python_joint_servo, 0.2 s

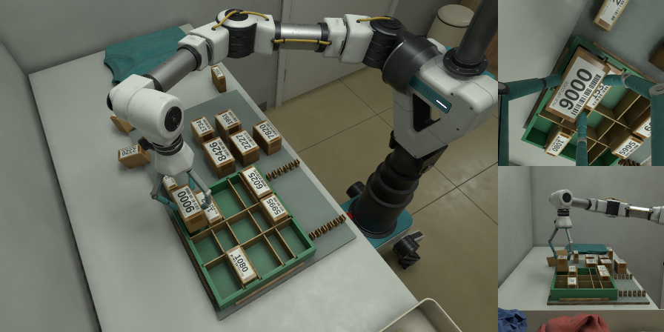R joints 105 32 -88 64 -83 96 32, 681 -139 137, -1 8 -100, -100 -2 1, 65, tips 0 -37 199, 33 22 200, -34 21 200. Torso joints 244. Base. Camera 751 301 875, -28 -50 -82, -87 50 -1
arm.servo_j([1.833, 0.550, -1.535, 1.115, -1.452, 1.677, 0.561])
arm.gripper.move(0.065)
arm.move_thumb(0.000, -0.037, 0.199)
arm.move_index(0.033, 0.022, 0.200)
arm.move_middle(-0.034, 0.021, 0.200)
torso.move(0.244)
base.move(0.000, 0.000, 0.000)

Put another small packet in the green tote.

arm.servo_j([1.823, 0.552, -1.537, 1.120, -1.456, 1.665, 0.564])
arm.gripper.move(0.050)
arm.move_thumb(0.000, -0.015, 0.195)
arm.move_index(0.020, 0.005, 0.197)
arm.move_middle(-0.021, 0.006, 0.197)
